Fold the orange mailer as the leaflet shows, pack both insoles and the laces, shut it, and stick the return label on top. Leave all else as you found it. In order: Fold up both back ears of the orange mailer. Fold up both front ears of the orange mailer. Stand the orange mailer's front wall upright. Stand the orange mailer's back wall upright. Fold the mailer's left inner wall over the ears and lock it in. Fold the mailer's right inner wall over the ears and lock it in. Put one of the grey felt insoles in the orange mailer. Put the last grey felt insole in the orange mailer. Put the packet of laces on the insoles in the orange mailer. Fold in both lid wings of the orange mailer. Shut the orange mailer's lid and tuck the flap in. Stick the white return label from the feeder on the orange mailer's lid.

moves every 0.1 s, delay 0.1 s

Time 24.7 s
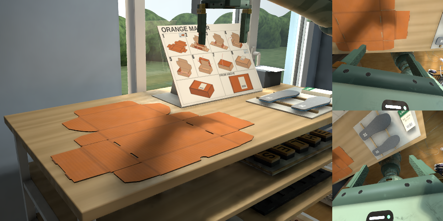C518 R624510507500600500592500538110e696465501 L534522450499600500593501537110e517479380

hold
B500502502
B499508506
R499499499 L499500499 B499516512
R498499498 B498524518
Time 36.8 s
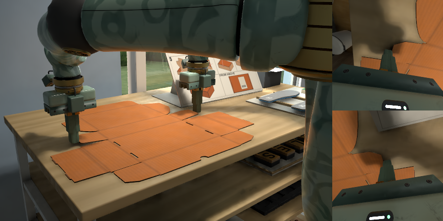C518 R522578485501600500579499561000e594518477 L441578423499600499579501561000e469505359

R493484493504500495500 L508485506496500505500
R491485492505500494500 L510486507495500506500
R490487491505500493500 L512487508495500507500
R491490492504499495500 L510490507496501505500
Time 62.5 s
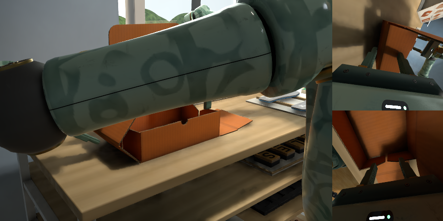C518 R520564453500600500437500578059e589516475 L467565412563560550546420538055e465524320

L521499516490500513500
L515504511487500518497
L510507506488496525500
L505510503490492533500
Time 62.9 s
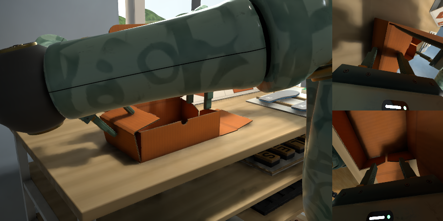C518 R520564453499600500437499578060e589516475 L473565417546579540562438549053e464521324

L502514500496490538500
L500517499503490540500
L499518499508493539500
L498518499509496536487
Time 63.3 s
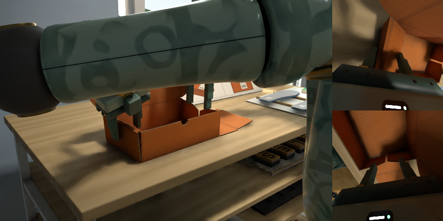C518 R520564453499600500437499578060e589516475 L474571418490590542577481561052e463516324

L496512498505498524500
L495506496500499510487
L493503495
L493502495499500501490
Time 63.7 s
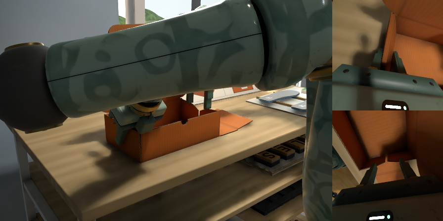C518 R520564453499600500437499578060e589516475 L473575417464581546578500562027e464521325

L494500495499500501489
L493499496499499501482
L494499497
L497499499500500500500
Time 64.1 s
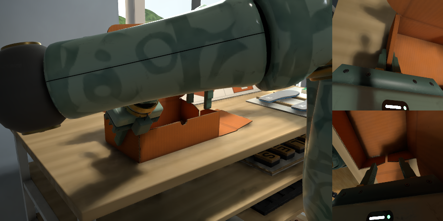C518 R520564453499600500437500578059e589516475 L471575415463581546578501563009e464521324

hold
hold
L499504499500500500506
L500509500
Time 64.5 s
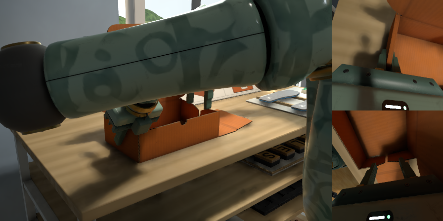C518 R520564453499600500437500578059e589516475 L471575415463581546578501562009e464521324

L500512500
L500513500500499499500
L500512500500499499506
L500513500
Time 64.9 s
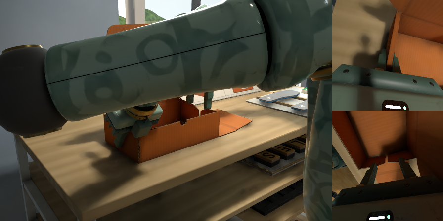C518 R520564453499600500437499578059e589516475 L471576415463581546578500562010e464521324

hold
hold
hold
L499512501501500501490
